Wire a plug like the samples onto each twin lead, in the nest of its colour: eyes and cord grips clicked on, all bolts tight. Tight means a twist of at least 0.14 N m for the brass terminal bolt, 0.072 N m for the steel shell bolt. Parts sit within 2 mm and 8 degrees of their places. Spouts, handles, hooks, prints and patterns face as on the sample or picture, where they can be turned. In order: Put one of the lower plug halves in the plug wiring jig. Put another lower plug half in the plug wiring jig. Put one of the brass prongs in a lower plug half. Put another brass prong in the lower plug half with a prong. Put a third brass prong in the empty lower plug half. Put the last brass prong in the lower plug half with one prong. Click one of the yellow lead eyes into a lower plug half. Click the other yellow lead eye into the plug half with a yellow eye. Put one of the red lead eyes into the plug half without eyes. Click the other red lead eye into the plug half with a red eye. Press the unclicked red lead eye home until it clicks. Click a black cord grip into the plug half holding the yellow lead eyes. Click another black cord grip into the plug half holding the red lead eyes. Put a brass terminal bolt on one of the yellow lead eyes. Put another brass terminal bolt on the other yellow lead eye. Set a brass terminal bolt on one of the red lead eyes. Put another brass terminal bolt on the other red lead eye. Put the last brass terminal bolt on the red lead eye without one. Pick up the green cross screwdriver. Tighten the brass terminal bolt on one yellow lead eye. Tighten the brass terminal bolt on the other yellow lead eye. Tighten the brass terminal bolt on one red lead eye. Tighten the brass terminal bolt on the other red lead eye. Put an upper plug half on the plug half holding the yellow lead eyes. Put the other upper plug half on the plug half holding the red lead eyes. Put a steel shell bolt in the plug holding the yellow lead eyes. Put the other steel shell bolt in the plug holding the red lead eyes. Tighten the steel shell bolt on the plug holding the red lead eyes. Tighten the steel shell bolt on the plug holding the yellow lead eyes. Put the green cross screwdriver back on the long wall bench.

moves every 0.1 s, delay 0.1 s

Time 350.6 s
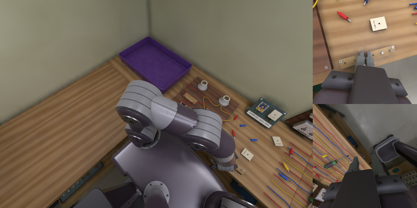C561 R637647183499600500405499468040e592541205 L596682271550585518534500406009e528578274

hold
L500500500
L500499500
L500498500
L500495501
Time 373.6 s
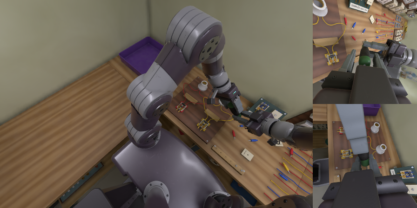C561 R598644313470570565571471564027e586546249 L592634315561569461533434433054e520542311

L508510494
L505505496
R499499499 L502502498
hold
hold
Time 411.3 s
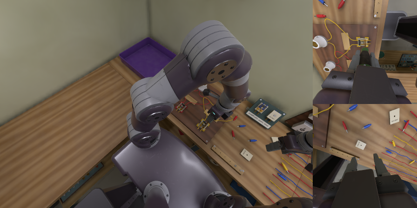C561 R630648273500600500599500483052e588544244 L571650312501600500417501444030e526542299

L499500500500517500500
L499500500501512500500
L499500499501504500500
hold
hold
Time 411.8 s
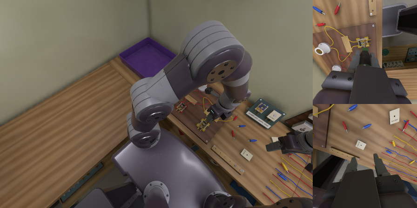C561 R630648273500600500599500483052e588544244 L571650312501600500409501459030e526542299

L499500500500509500500
L499500500500517500500
L499500500500513500500
hold
hold
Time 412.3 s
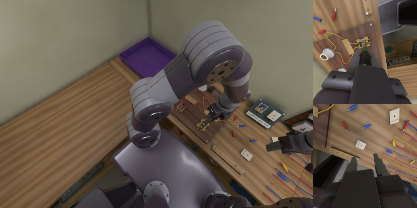C561 R630648273500600500599500483052e588544244 L571650311501600500403501474030e526542299

L499500500500509500500
L499500500500517500500
L499500500500512500500
hold
L499500500500501500500
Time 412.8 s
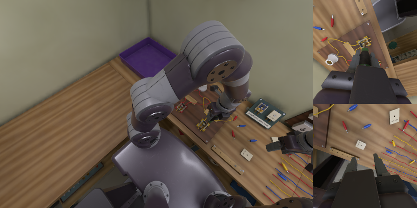C561 R630648273500600500599500483052e588544244 L571650312501600500400501490030e526542299

hold
hold
L499500500500509500500
L499500500500517500500
L499500500500512500500
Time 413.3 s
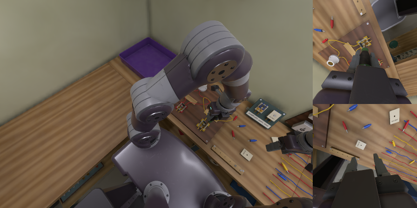C561 R630648273500600500599500483052e588544244 L571650312501600500400501497030e526542299

L499500500501504500500
hold
hold
L499500500500510500500
L499500500500517500500
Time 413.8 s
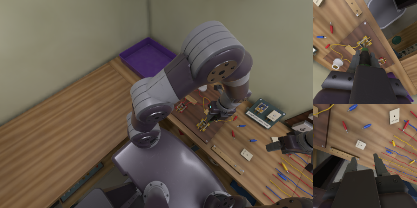C561 R630648273500600500599500483052e588544244 L571650312501600500400501508030e526542299

L499500500500512500500
hold
hold
L499500499501510500500
L499500499501518500500
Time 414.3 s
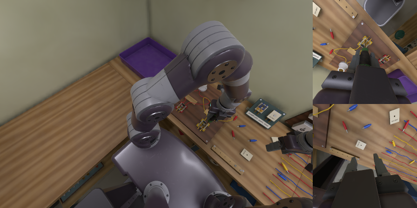C561 R630648273500600500599500483052e588544244 L572650312501600500403501525030e526542299

L499500500500512500500
hold
hold
hold
L499500499500510500500
